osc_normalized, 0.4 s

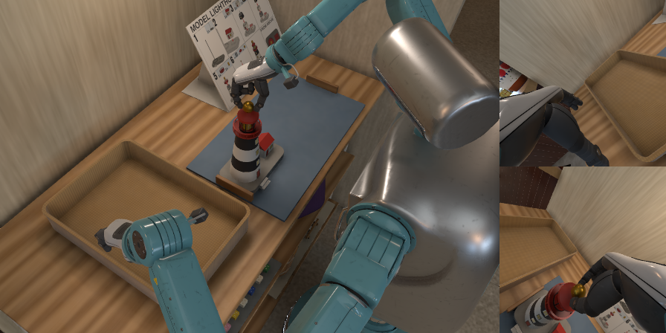R 479 -23 275, -2 2 -100, 96 28 -1, 14, tips 14 26 124, 16 66 126, 7 45 63. L 443 422 247, 0 0 -100, -100 0 0, 96, tips 15 12 123, 21 -106 124, 4 -106 125. Base. Camera 85 646 975, 32 -56 -77, -84 -53 4

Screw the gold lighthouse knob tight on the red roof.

[0.000, 0.000, 0.000, 0.000, 0.000, 0.000, 0.51, 0.000, -0.035, 0.005, -0.003, 0.045, -0.001, 0.000, 0.004, 0.034, 0.000, 0.000, 0.000, 0.000, 0.000, 0.000, -1.00, 0.000, 0.000, 0.000, 0.000, 0.000, 0.000, 0.000, 0.000, 0.000, 0.000, 0.000, 0.000]
